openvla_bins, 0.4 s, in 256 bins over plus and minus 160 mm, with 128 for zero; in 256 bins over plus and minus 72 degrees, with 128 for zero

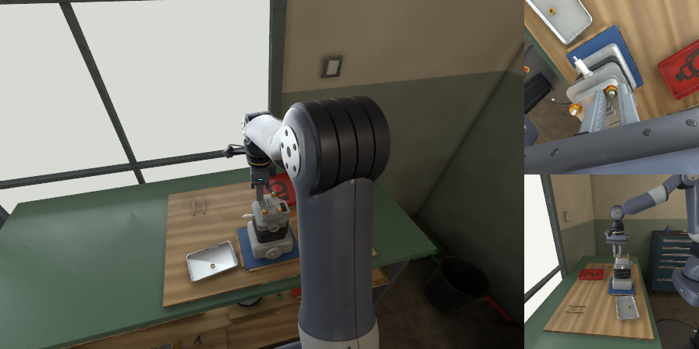R -7 57 734, 0 76 65, -4 -65 76, 18. Base. Camera 758, 0 -76 -65

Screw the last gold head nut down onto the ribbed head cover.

120 118 111 128 117 119 49 128 128 128
